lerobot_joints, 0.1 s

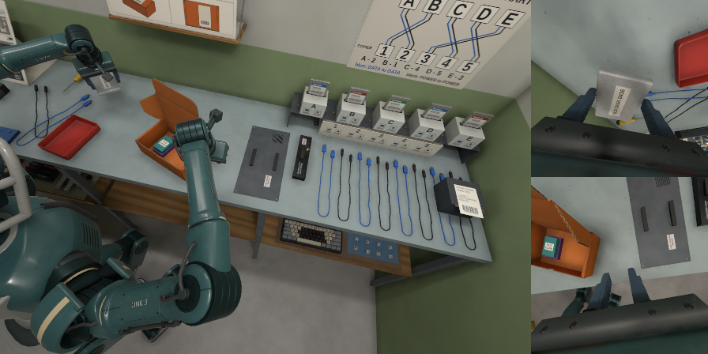R joints 141 42 -118 101 -62 72 24, 480 -161 183, 32 18 -93, 47 -88 -1, 30. L joints 126 53 -115 85 -89 100 94, 511 405 133, 11 32 -94, -93 36 1, 78. Torso joints 247. Base. Camera 210 -493 779, 46 25 -86, 59 -81 8
{"right_j1.pos": 140.6, "right_j2.pos": 41.5, "right_j3.pos": -118.4, "right_j4.pos": 101.4, "right_j5.pos": -61.7, "right_j6.pos": 71.7, "right_j7.pos": 24.3, "right_grip.pos": 27, "left_j1.pos": 126.5, "left_j2.pos": 52.6, "left_j3.pos": -115.0, "left_j4.pos": 84.6, "left_j5.pos": -88.9, "left_j6.pos": 99.6, "left_j7.pos": 94.5, "left_grip.pos": 71, "t1.pos": 247.0, "forward.pos": 0.0, "left.pos": 0.0, "turn_left.pos": 0.0}

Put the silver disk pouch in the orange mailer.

{"right_j1.pos": 140.6, "right_j2.pos": 41.6, "right_j3.pos": -118.4, "right_j4.pos": 101.4, "right_j5.pos": -61.7, "right_j6.pos": 71.7, "right_j7.pos": 24.3, "right_grip.pos": 27, "left_j1.pos": 127.8, "left_j2.pos": 54.5, "left_j3.pos": -111.9, "left_j4.pos": 97.7, "left_j5.pos": -86.2, "left_j6.pos": 99.7, "left_j7.pos": 95.5, "left_grip.pos": 62, "t1.pos": 247.0, "forward.pos": 0.0, "left.pos": 0.0, "turn_left.pos": 0.0}
